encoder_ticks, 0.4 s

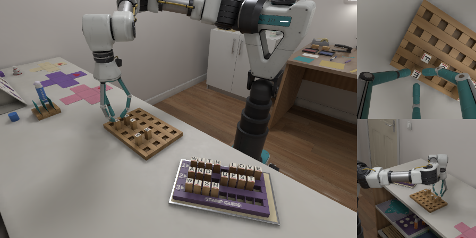R joints 115 57 -115 104 98 -79 -40, 599 -336 75, 0 0 -100, 9 100 0, 27, tips 0 -20 200, 17 10 200, -18 10 200. Torso joints 279. Base. Camera 950 220 477, -66 -51 -56, -61 79 0
3352,2693,745,3235,3160,1146,1595,27,0,-20,200,17,10,200,-18,10,200,279,0,0,2048

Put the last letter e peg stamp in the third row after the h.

3343,2690,743,3232,3154,1152,1595,27,0,-20,200,17,10,200,-17,10,200,279,0,0,2048
